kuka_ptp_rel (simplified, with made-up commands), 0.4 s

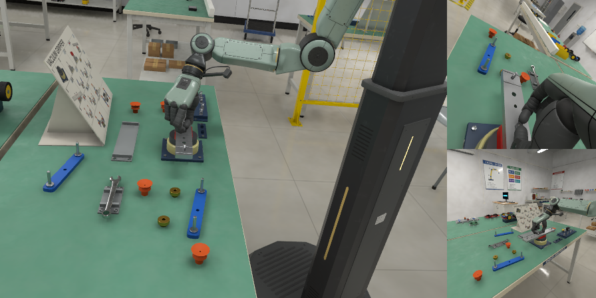R joints -51 9 82 38 -79 -74, 274 447 888, -3 4 -100, -53 85 5, 0, tips 22 42 129, 25 68 132, 8 54 76, -13 50 69. Torso joints 823. Base. Camera -645 1004 1432, 69 -54 -48, -56 -82 11

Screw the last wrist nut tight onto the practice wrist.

PTP_REL {A1 -3.98, A2 -8.30, A3 10.00, A4 -11.51, A5 15.93, A6 29.36}
SET_ring({ring_x 0.0, ring_y 1.9, ring_z -0.5})
